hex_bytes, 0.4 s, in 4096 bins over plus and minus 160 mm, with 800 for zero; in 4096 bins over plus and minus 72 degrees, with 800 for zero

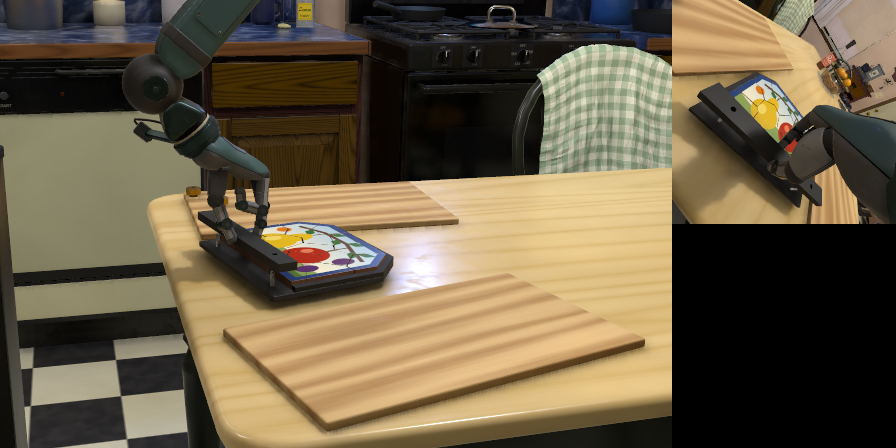R -119 387 1213, 8 99 -14, 87 0 48, 11, tips 15 29 124, 16 66 126, 7 44 63. Base. Camera 1198, 1 29 96, 100 -2 0

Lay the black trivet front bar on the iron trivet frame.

80B7F78018098077F9FFF80E7FA80680080080080080D7F4800800800
